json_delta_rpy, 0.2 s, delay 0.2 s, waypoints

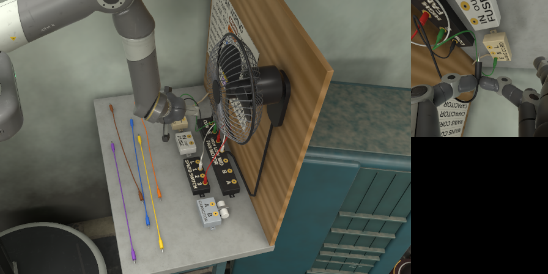R 632 84 137, 52 50 -69, -80 56 -19, 3, tips 0 -16 158, 30 94 177, 0 10 161, -30 95 176. Base. Camera 222 -960 1211, 30 61 -73, 93 -37 7

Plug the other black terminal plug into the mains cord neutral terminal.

{"arm": {"position": {"x": 37.4, "y": 92.7, "z": -10.0}, "rotation": {"roll": 9.7, "pitch": 4.2, "yaw": 2.6}, "grip": 0.00, "thumb": {"thumb_x": 0.0, "thumb_y": 15.7, "thumb_z": -10.2}, "index": {"index_x": 0.0, "index_y": -1.0, "index_z": 0.0}, "middle": {"middle_x": 0.0, "middle_y": -23.2, "middle_z": -16.2}, "ring": {"ring_x": 0.0, "ring_y": 0.1, "ring_z": -0.1}}}
